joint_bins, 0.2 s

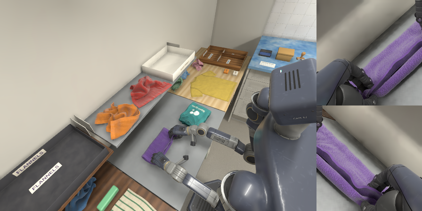R joints 39 -11 -42 102 12 -35 -22, 492 -103 20, 39 10 -92, 88 24 40, 6, tips 16 39 122, 20 60 125, 4 60 124, -13 58 122, -27 59 109. L joints 45 -12 -50 102 7 -35 -19, 490 87 21, 39 -10 -92, -89 24 -40, 6, tips 17 -39 123, 21 -60 125, 4 -61 125, -13 -57 122, -28 -59 109. Torso joints 595. Base. Camera 181 430 978, 43 -56 -71, -84 -54 -8

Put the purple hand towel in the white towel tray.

128 129 128 131 128 126 129 1 128 128 128 128 127 128 128 128 128 128 127 128 128 127 128 128 129 128 130 128 128 129 0 128 128 128 128 128 128 128 128 128 128 128 128 128 128 128 128 128 128 128
